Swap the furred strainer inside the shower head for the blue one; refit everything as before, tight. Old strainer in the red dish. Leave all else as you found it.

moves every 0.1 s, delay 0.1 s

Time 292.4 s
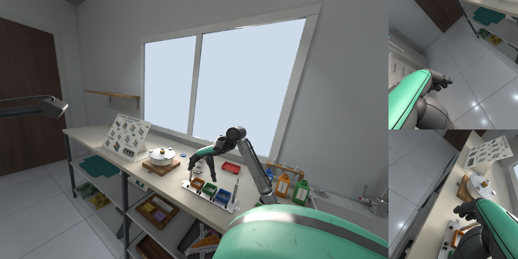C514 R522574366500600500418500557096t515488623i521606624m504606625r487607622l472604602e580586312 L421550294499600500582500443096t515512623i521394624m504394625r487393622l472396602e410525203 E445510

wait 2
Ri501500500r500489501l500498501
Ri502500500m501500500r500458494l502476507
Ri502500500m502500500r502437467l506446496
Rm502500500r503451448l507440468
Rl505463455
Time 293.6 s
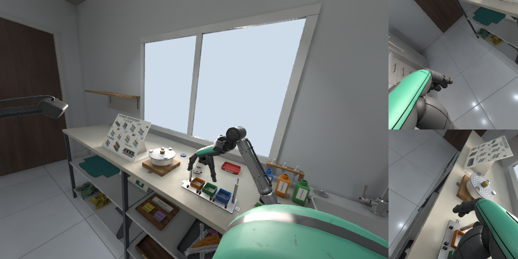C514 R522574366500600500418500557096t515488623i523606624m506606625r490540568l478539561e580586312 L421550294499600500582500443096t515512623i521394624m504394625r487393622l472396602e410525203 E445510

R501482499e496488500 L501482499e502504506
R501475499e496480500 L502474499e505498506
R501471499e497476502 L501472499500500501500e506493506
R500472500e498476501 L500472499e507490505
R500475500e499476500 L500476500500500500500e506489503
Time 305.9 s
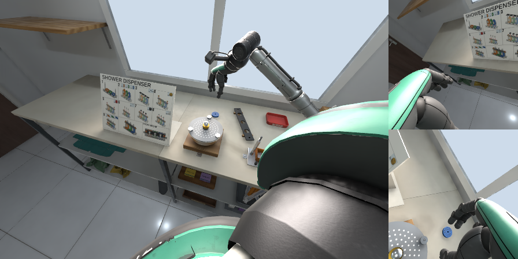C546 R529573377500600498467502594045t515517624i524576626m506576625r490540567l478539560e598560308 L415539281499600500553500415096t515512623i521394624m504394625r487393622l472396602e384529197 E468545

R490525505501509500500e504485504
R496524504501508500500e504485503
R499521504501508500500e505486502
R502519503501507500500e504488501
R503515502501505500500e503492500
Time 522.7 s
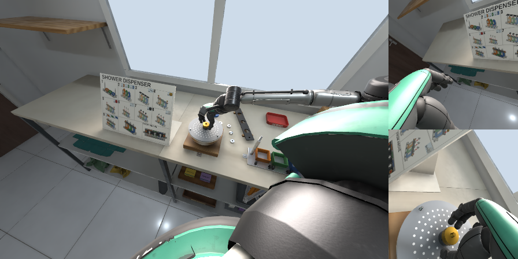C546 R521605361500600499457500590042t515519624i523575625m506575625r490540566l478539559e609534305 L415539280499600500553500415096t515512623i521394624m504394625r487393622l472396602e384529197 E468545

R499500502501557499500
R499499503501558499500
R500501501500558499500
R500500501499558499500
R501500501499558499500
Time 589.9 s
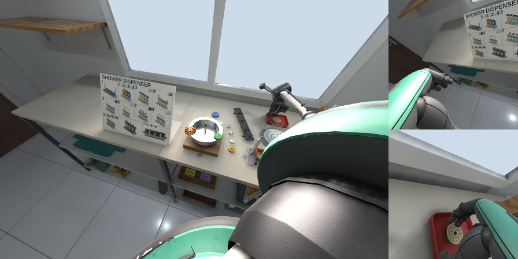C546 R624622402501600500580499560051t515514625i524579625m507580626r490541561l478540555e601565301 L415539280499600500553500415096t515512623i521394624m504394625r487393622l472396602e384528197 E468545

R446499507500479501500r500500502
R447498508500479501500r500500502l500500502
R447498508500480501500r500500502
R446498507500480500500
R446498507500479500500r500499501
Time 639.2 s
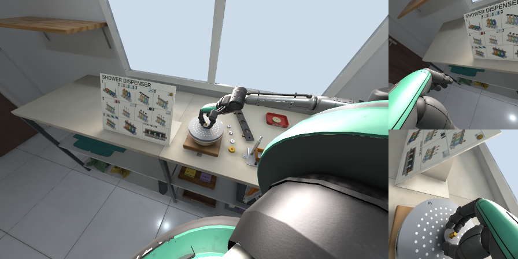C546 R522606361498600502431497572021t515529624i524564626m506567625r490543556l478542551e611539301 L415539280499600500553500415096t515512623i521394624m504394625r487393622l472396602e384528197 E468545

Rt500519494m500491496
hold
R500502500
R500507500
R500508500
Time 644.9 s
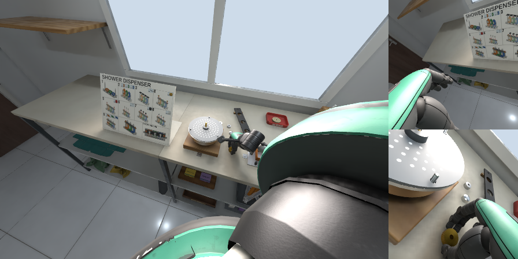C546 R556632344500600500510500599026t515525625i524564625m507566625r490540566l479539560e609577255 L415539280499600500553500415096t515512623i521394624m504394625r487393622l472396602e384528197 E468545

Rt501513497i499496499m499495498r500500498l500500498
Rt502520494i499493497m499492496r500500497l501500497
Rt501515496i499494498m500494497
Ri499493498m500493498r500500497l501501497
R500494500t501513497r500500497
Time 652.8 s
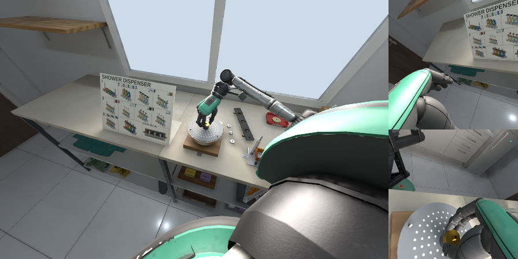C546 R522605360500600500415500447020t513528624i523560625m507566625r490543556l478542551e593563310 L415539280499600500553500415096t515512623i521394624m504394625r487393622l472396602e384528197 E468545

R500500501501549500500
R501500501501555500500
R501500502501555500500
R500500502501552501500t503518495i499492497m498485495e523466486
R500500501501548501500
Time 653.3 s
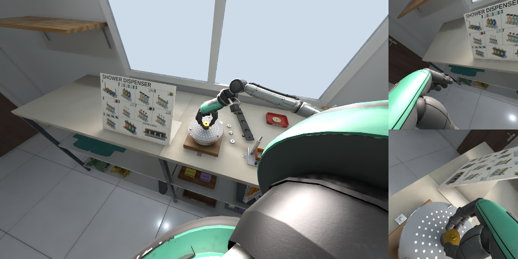C546 R522605360501600500402501520020t513530624i524562625m508568625r490543556l478542551e608552302 L415539280500600500553500415096t515512623i521394624m504394625r487393622l472396602e385528197 E468545

R500500501500547501500e505501492
R501500501500549500500
R501500501500553500500t504517495m499484494
R502500502501556499500
R501500502500559499500
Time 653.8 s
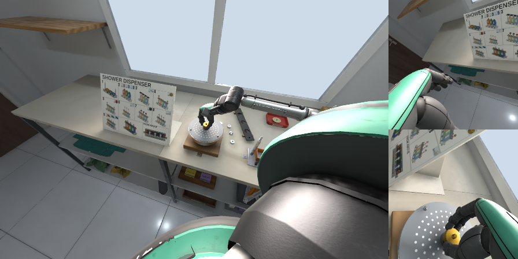C546 R521605360500600499451500587020t514530624i524562625m507568625r490543556l478542551e609554298 L415539280499600500553500415096t515512623i521394624m504394625r487393622l472396602e385528197 E468545

R501499501500560499500
R501499500500553499500t499517494i497490497m499486494
R501499499501540499500
R501499498500529499500
R499498498500524499500e479500516
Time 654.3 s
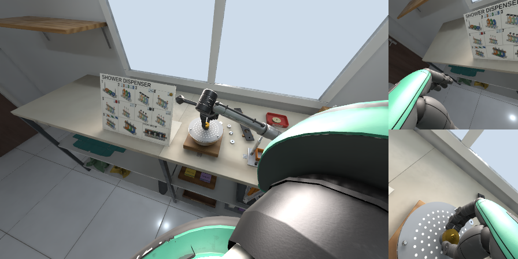C546 R521605361499600500538500592020t517529624i523562625m506566625r490543556l478542551e588577303 L415539280499600500553500415096t515512623i521394624m504394625r487393622l472396602e385528196 E468545

R499498498499524500500e494467534
R500499498499525500500e501443543
R502499498499526500500e498439539
R503499498499526500500e492448530
R503499498499525500500e488458523
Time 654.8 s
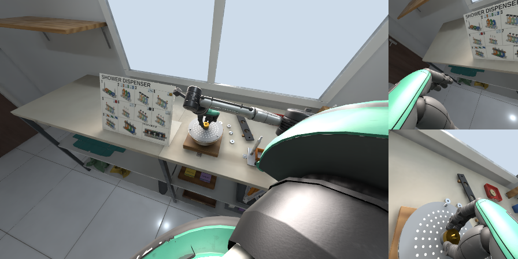C546 R520605361499600501573500569020t515530624i523562625m506567625r490543556l478542551e583562317 L415539280499600500553500415096t515512623i521394624m504394625r487393622l472396602e384528196 E468545

R502499498498525500500e485467518
R502499498499518499500e487478512
R501499497499508499500
R501499497
hold
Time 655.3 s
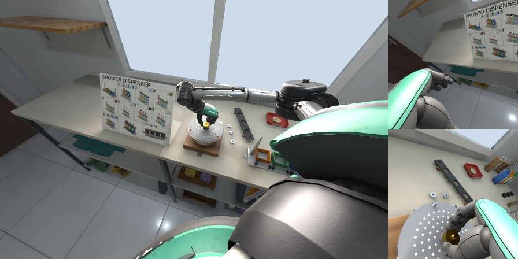C546 R521605362500600501591500542020t516529624i523562625m506566625r490543556l478542551e578547325 L415539280499600500553500415096t515512623i521394624m504394625r487393622l472396602e384528196 E468545

hold
R500499498499499500500t499511497i499495498m500492497
R500499499499496500500t500502500i500499500m500499500
R500499499500489499500t500499500i500501500m500501500
R500499499500480499500t500499500i500501500m500501500
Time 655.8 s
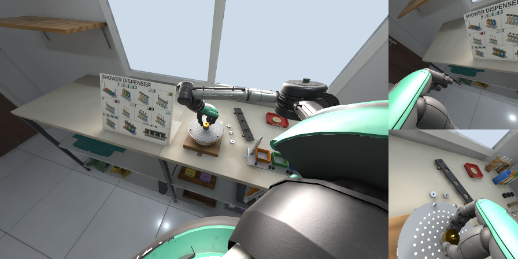C546 R521605362499600500590500544021t516528624i523562625m506566625r490543556l478542551e579547325 L415539280499600500553500415096t515512623i521394624m504394625r487393622l472396602e384528197 E468545

R500499499500465500500t499498500i500502500m500502500
R500500499499452500500t499498500i500502500m500502500
R500500498500444500500t499493500i500510500m500508500r500499502l500499502
R501499498500443500500t498491500i500510500m500508500r500499504l500499503
R501499498500443500500t499494500m500505500r500497505l501498506
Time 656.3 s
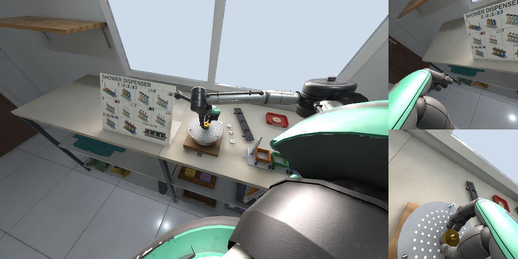C546 R521605362500600500546500589031t517524624i523568625m506571625r490543556l478542551e592543319 L415539280499600500553500415096t515512623i521394624m504394625r487393622l472396602e384528197 E468545

R501499499500443500500t499498500r500499506
R501499499500444501500l500500503
R501499499500447501500r500501503l500500502
R501499500500452501500r500500502l500500502
R501499501500457501500r500500502
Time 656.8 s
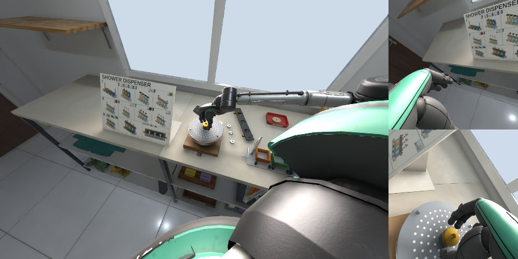C546 R521605361501600499453501588043t515518624i523575625m506576625r490541564l478540558e608535306 L415539280499600500553500415096t515512623i521394624m504394625r487393622l472396602e384528197 E468545

R501499502501461501500
R501499503501462501500r500499501
R501499502500461500500
R501500501500457500500
R501500500500454500500
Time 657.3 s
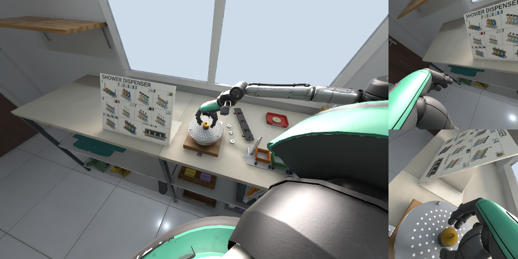C546 R521605361501600500407501536043t515518624i523575625m506576625r490540566l478540559e609535305 L415539280499600500553500415096t515512623i521394624m504394625r487393622l472396602e384528197 E468545

R500500500500449500500e476510524
R500500500499445500500
R499499501499443500500e461511531
R500500500500442499500
R500499500500442499500
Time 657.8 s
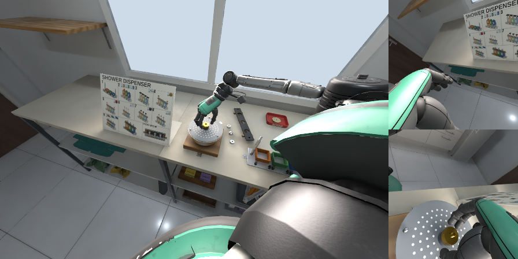C546 R521606361500600500413499451043t515518624i523575625m506576625r490540566l478540559e596540317 L415539280499600500553500415096t515512623i521394624m504394625r487393622l472396602e384529197 E468545

R500500500500442499500e454505524
R500500500500443499500
R500499501501443498500
R500500500501442498500
R500500500500446498500e473496508
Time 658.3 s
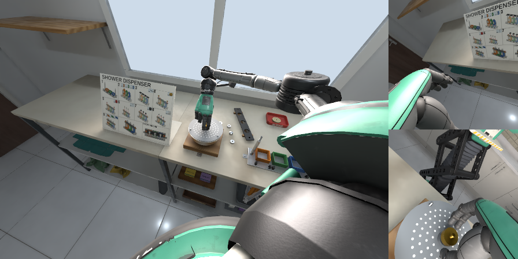C546 R521605361498600500494500400043t515518624i523575625m506576625r490540566l478540559e575543327 L415539280499600500553500415096t515512623i521394624m504394625r487393622l472396602e384528197 E468545

R501500500500464498500l500499501
hold
hold
hold
Rt500505500i500495500m500495500
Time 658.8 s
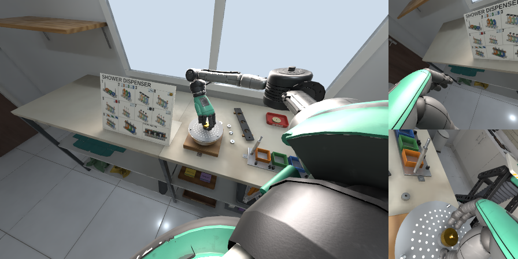C546 R522605361500600500544500410043t515518624i523575625m506576625r490540566l478539560e568542330 L415539280499600500553500415096t515512623i521394624m504394625r487393622l472396602e384528197 E468545

hold
Rt500505500i500495500m500495500
Rt500504500i500495500m500495500
Rt500504500i500495500m500495500
Rt500504500i500495500m500495500
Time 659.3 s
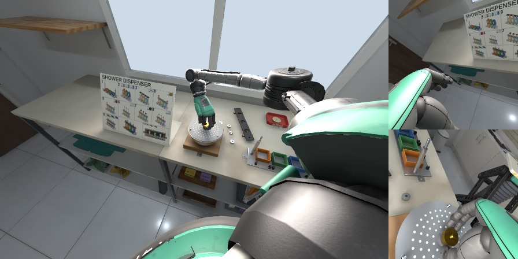C546 R522605361500600500544500410031t515524624i523569625m506569625r490540566l478539560e568542330 L415539280499600500553500415096t515512623i521394624m504394625r487393622l472396602e384528197 E468545

Rt500505500i500495500m500495500
Rt499500500i500495500m500501500
Rt500505499i500498499m500498499l501500499
Rt501513496i499495498m500494497r500501498l501501498
Rt501516495i499494497m500492497r500500497l501500497
Rt501515496i499493498r500500497l501500497
R500499500500504500500i499492498m500492497r500500497l501500497
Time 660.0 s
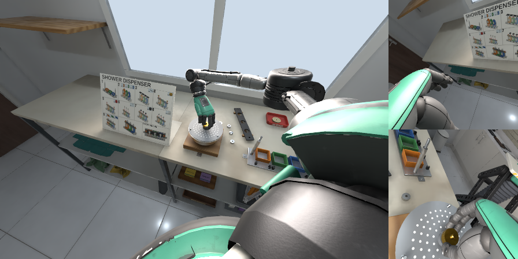C546 R522605361500600500544500410022t516528624i524564625m506566625r490540564l479539558e568542330 L415539280499600500553500415096t515512623i521394624m504394625r487393622l472396602e384528197 E468545

R500499500500512500500r500500497
R500500500500526500500r500500497l500500498
R500500499501542501500
R500500499501553501500t502515496m499491497r500500497l500500498
R500500500500557501500t502517495l500501498e537498487
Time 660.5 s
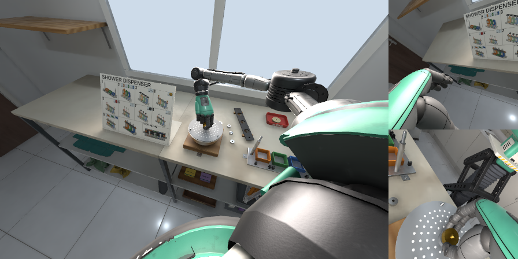C546 R522605361500600500512500401022t515528624i524563625m507566625r491540560l479539554e572543329 L415539280499600500553500415096t515512623i521394624m504394625r487393622l472396602e384528197 E468545

R500500500500558501500t502519494i498491497m499490496r499501498l500501498
R500500500500558501500t502520494i498490497m500488496
R500500500500558501500r500501499l500501499
R500500501501557501500r500501499
R500500501501557501500l500501499
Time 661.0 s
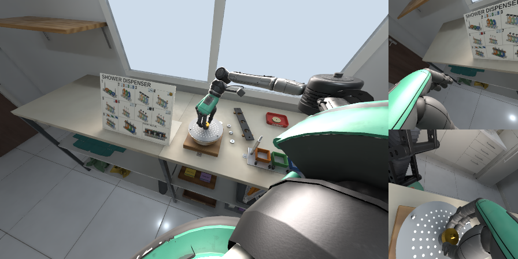C546 R521605361500600500423500436021t516528624i524563625m506566625r490541557l479540552e592541319 L415539280499600500553500415096t515512623i521394624m504394625r487393622l472396602e384528197 E468545

R501500501501558501500
R501500501501554501500m499489496r500501499
R501500501501548500500
R500500501501542500500
R500500501501539501500
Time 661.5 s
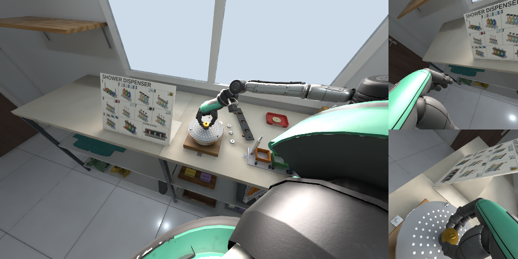C546 R521605361501600499403501525021t516529624i524564625m506566625r490542556l478541551e608535306 L415539280499600500553500415096t515512623i521394624m504394625r487393622l472396602e384528197 E468545

R500500500500538500500
R500500500500540500500
R500500500500542500500
R500500500500546500500
R500500501500551500500e482509521
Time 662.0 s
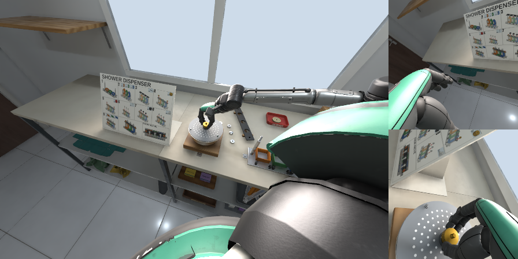C546 R521605361500600500442500581021t516529624i524564625m506566625r490542556l478541551e609534304 L415539280499600500553500415096t515512623i521394624m504394625r487393622l472396602e384528197 E468545

R500500501500556500500
R501500501500558500500
R501500501500558499500
R501500501500558499500
R501500501500558499500
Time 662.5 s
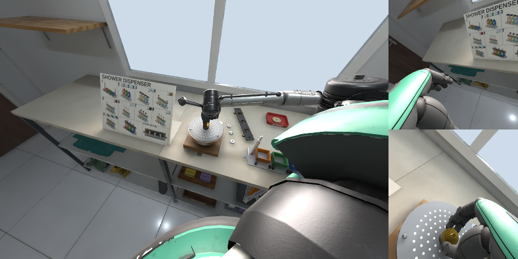C546 R521605361499600500541500591021t516529624i524564625m506566625r490542556l478541551e591543320 L415539280499600500553500415096t515512623i521394624m504394625r487393622l472396602e384528197 E468545

R501500501500558499500t500518494m500490496r499501500e457515520
R501500500500546499500t500520494m500489496
R501499500500524499500
R501499499500507500500
hold
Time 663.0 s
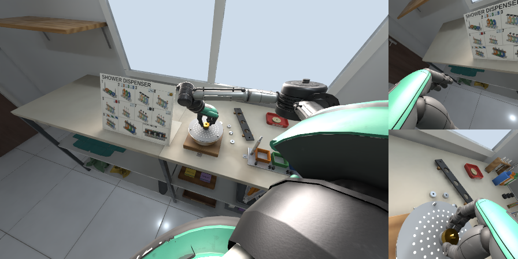C546 R521606361500600500591500542021t515528624i524563625m506566625r490543556l478541551e578548325 L415539280499600500553500415096t515512623i521394624m504394625r487393622l472396602e385528197 E468545

hold
R501500500500498500500t501516496i499493498m500492497
R500500500500496500500t500505499i500497499m500497499
R500499499500489500500t500499500i500501500m500501500
R500500499500480500500t500499500i500502500
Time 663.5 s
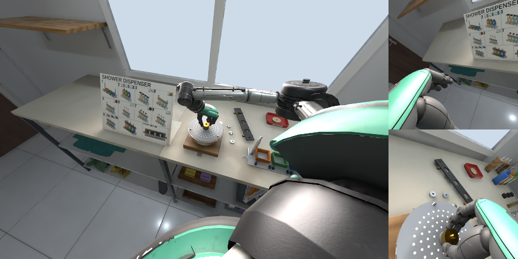C546 R521605362500600500589500545023t515527625i524563625m506566625r490543556l478541551e579547325 L415539280499600500553500415096t515512623i521394624m504394625r487393622l472396602e384528197 E468545

R500500499500465500500t500498500i500502500m500502500
R500500499500452500500t499498500i500502500m500502500
R500499499500444500500t499495500i500506500m500506500r500499501l500499501
R501499498500442500500t499491500i500509500m500509500r500499504l501498503
R501499498500442500500t500494500m500506500l501498505
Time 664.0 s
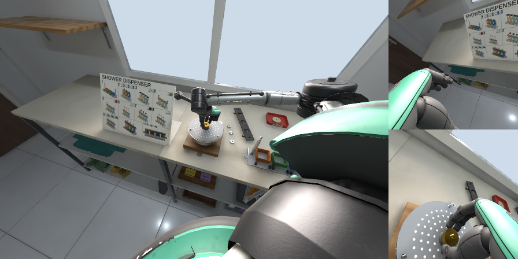C546 R521606361500600500546500589030t515524625i524568626m506570626r490542556l478541551e592543319 L415539280499600500553500415096t515512623i521394624m504394625r487393622l472396602e384528197 E468545

R501500498500443500500r500499507
R500499499500445501500
R501499500499447501500r500499504l500500502
R501499500500452501500t500501500r500500502
R501499501500457501500l500500502
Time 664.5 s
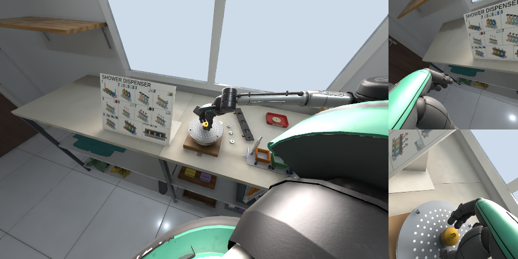C546 R521606361501600499453501588043t515518625i524575626m506576626r490540564l479539557e608535306 L415539280499600500553500415096t515512623i521394624m504394625r487393622l472396602e384528197 E468545

R501499502500461501500r500500501
R501499502500462501500l501500502
R501500501500461501500
R501500501500458500500
R500500501500454500500m500499500
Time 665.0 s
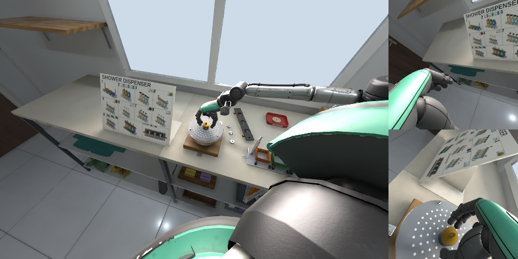C546 R522606361501600500407501536042t515519625i524575626m506576626r490540566l479539559e609535305 L415539280499600500553500415096t515512623i521394624m504394625r487393622l472396602e384528197 E468545

R500500501500449500500e476510524
R500500500500445500500
R500499501500443500500
R500500500499442500500e457510530
R499499500499442499500
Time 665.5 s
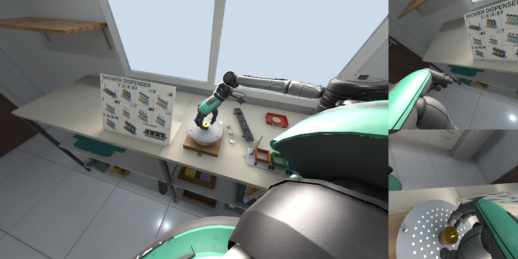C546 R522606361500600500413500451042t515519625i524575626m506575626r490540566l479539559e596540316 L415539281499600500553500415096t515512623i521394624m504394625r487393622l472396602e384529197 E468545

R500499500500442499500
R500500500500442499500
R500500501501443499500e460500516
R500500501501443498500
R501499501501446498500
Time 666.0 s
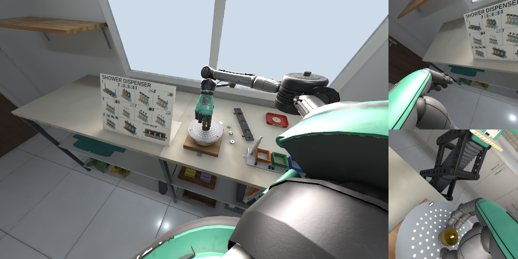C546 R521605361498600499494499400042t515519625i524575626m506575626r490540566l479539559e575543327 L415539280499600500553500415096t515512623i521394624m504394625r487393622l472396602e384528197 E468545

R500499500500464498500
hold
R501501500501497499500
hold
hold
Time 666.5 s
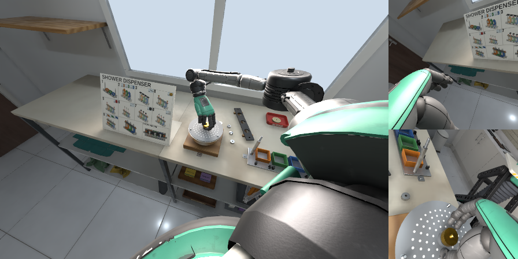C546 R521605361500600500544500410042t515519625i524575626m506575626r490540566l479539560e568542330 L415539280499600500553500415096t515512623i521394624m504394625r487393622l472396602e384528197 E468545

Rt500505500i500494500m500494500
hold
Rt500505500i500494500m500494500
Rt500505500i500494500m500494500
Rt500505500i500494500m500494500
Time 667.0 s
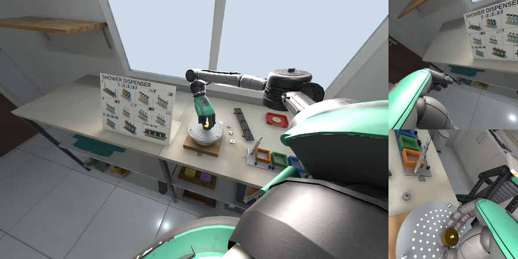C546 R522605361500600500544500410031t515523625i524569626m506569626r490540566l479539560e568542330 L415539280499600500553500415096t515512623i521394624m504394625r487393622l472396602e384528197 E468545

Rt500505500i500494500m500499500
Rt500502500i500494500m500500499
Rt500502499i499498499m500497498
Rt500510497i499495498m500492497r500500499l500500499
Rt501517495i498492497m500489497r500500497l500500497
R500499500500504500500l501500497
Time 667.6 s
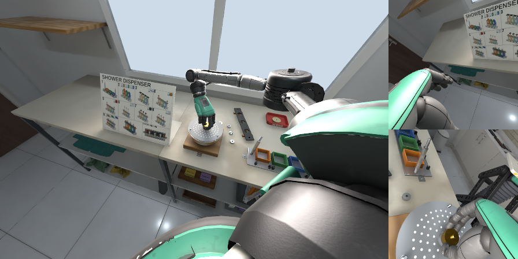C546 R522605361500600500544500410022t515528624i524563625m507566625r490540566l479539559e568542330 L415539280499600500553500415096t515512623i521394624m504394625r487393622l472396602e384528197 E468545

R500499500500512500500r500500497
R500500500500527500500r500500497l501501498
R500500500500543501500t502517495l500500498e519499495
R500500500501553501500t502518495i499492497m499489496r500500497l500500498
R500500500501557501500t502520494i499491497m499488495l500500498
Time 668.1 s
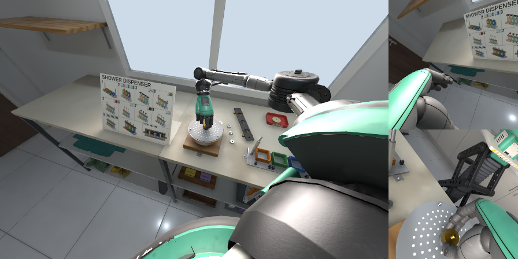C546 R522605361500600500502500400021t515528624i524563625m507566626r490540561l479539555e572543329 L415539280499600500553500415096t515512623i521394624m504394625r487393622l472396602e384528197 E468545

R500500500500558501500t502521494i498489497m499487495r500501497l500501498
R500500501500558501500t502521493l500501498
R500500501501558501500r500501498l500501498
R500500501501558501500r500501498
R500500502501558501500
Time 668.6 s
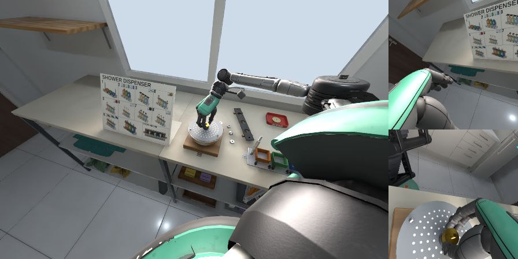C546 R522605361501600500417500444021t516529624i524563626m507566626r490541557l478541552e592542319 L415539280499600500553500415096t515512623i521394624m504394625r487393622l472396602e384528197 E468545

R501500502501558501500
R501500502501554501500i498489496r500501499l500501500
R501500501501548501500
R501500501501542501500
R500500501501539500500
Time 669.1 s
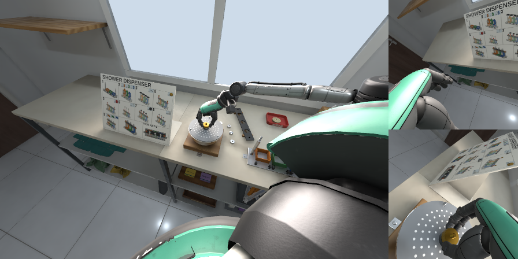C546 R521606361500600499405500532021t516529624i524563625m507566626r490542556l478542551e608535306 L415539280499600500553500415096t515512623i521394624m504394625r487393622l472396602e384528197 E468545

R500500501500538500500t500520493r499501500
R501499501500540500500
R501499501500542500500
R500500501500546500500
R501500501500552500500e482511520
